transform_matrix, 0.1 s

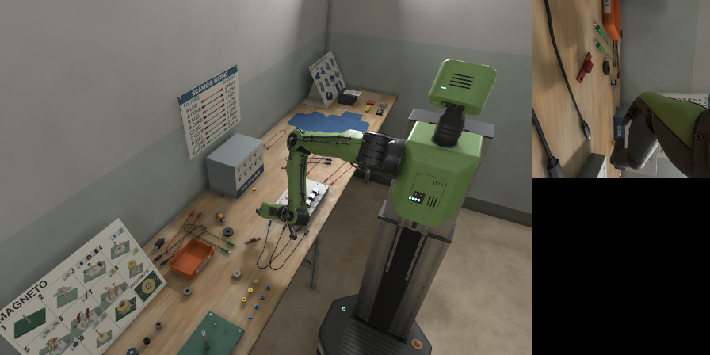R 64 -547 72, -69 -40 -60, 42 -90 12, 13, tips 17 26 106, 17 65 107, 6 44 74, -10 40 66. Base. Camera 973 -9 1059, -68 -41 -61, -51 86 -1
matrix: 0.588 0.421 -0.691 0.064 0.168 -0.899 -0.405 -0.547 -0.791 0.122 -0.599 0.072; gripper: 0.013; thumb: 0.017 0.026 0.106; index: 0.017 0.065 0.107; middle: 0.006 0.044 0.074; ring: -0.010 0.040 0.066
base: 0.000 0.000 0.000

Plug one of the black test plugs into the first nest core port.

matrix: 0.592 0.413 -0.692 0.064 0.173 -0.904 -0.391 -0.548 -0.787 0.112 -0.606 0.068; gripper: 0.012; thumb: 0.018 0.027 0.106; index: 0.018 0.066 0.107; middle: 0.006 0.044 0.075; ring: -0.010 0.040 0.065
